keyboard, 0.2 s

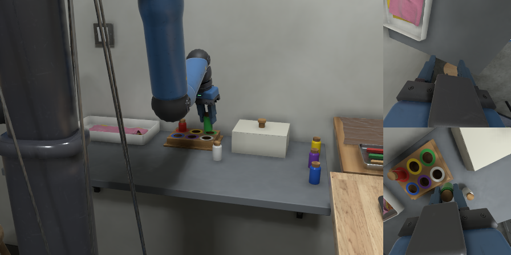R 52 436 1358, 15 97 21, 83 -1 -56, 31. L -516 407 1369, 6 98 20, -10 20 -97, 56. Base. Camera 1360, 0 33 95, 100 1 0

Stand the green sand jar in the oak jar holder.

R> d4 r1 w40 q7 x10
